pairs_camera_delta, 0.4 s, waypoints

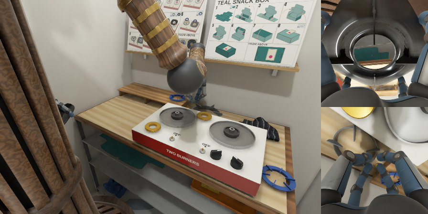R 205 -50 979, 5 84 53, -70 -35 62, 24, tips 0 -22 179, 22 0 179, 0 22 179, -21 0 179. L -556 62 787, 13 81 57, -99 14 2, 195, tips 0 126 167, 127 0 167, 0 -127 167, -127 0 167. Base. Camera 1362, -1 -88 -47

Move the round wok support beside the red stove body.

R: position x=+17 y=+23 z=+33 rotation rx=+0.5 ry=-2.1 rz=-2.1 grip=+1 thumb thumb_x=+0 thumb_y=+0 thumb_z=+0 index index_x=+0 index_y=+0 index_z=+0 middle middle_x=+0 middle_y=+0 middle_z=+0 ring ring_x=+0 ring_y=+0 ring_z=+0 | L: position x=+0 y=+0 z=-1 rotation rx=+0.1 ry=+0.0 rz=+0.0 thumb thumb_x=-6 thumb_y=-42 thumb_z=+11 index index_x=-67 index_y=-1 index_z=+13 middle middle_x=+0 middle_y=+65 middle_z=+13 ring ring_x=+63 ring_y=-1 ring_z=+12 | base forward=+0 left=+0 turn_left=+0.0
